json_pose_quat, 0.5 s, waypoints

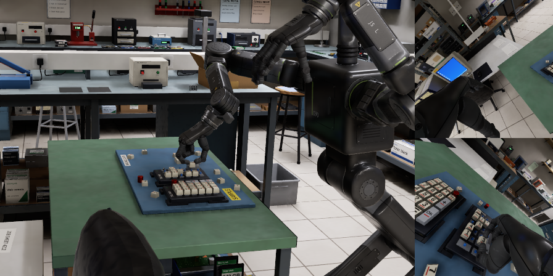R 472 -97 53, 0 0 -100, 100 0 0, 5, tips 18 32 106, 18 60 108, 7 45 62, -10 43 56, -22 42 51. L 420 442 413, 0 0 -100, -100 0 0, 96, tips 15 12 123, 21 -106 124, 4 -106 125, -13 -107 122, -28 -104 102. Base. Camera 909 1575 589, -27 -93 -25, -96 27 4
{"right": {"position": [0.472, -0.097, 0.053], "rotation": [0.000, 0.707, 0.707, 0.001], "gripper": 0.005, "thumb": [0.018, 0.032, 0.106], "index": [0.018, 0.060, 0.108], "middle": [0.007, 0.045, 0.062], "ring": [-0.010, 0.043, 0.056], "little": [-0.022, 0.042, 0.051]}, "left": {"position": [0.420, 0.442, 0.413], "rotation": [0.001, 0.707, -0.707, -0.001], "gripper": 0.096, "thumb": [0.015, 0.012, 0.123], "index": [0.021, -0.106, 0.124], "middle": [0.004, -0.106, 0.125], "ring": [-0.013, -0.107, 0.122], "little": [-0.028, -0.104, 0.102]}, "base": [0.000, 0.000, 0.000]}

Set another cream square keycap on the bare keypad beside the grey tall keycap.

{"right": {"position": [0.473, -0.098, 0.040], "rotation": [0.001, 0.700, 0.714, -0.001], "gripper": 0.007, "thumb": [0.018, 0.031, 0.107], "index": [0.018, 0.061, 0.108], "middle": [0.007, 0.045, 0.063], "little": [-0.021, 0.041, 0.051]}, "left": {"position": [0.419, 0.443, 0.412]}}
